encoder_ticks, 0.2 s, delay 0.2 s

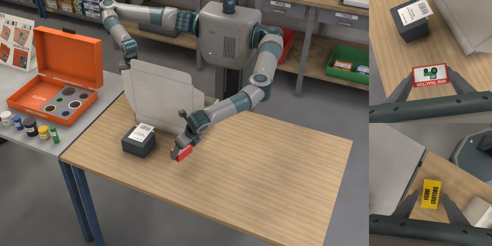R joints 117 77 -123 135 -91 81 -144, 403 -394 833, 0 0 -100, -34 94 0, 71. L joints 91 15 -89 45 -66 86 -78, 773 77 888, -12 -40 -91, -96 30 0, 88. Torso joints 591. Base. Camera 1899 699 2183, -66 -35 -66, -45 89 -3
3376,2927,652,3584,1016,2971,411,71,3088,2220,1032,2558,1300,3028,1160,88,591,0,0,2048

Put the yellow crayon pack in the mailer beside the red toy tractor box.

3356,2926,642,3583,992,2951,414,71,3123,2321,1018,2629,1328,3051,1170,79,590,0,0,2048
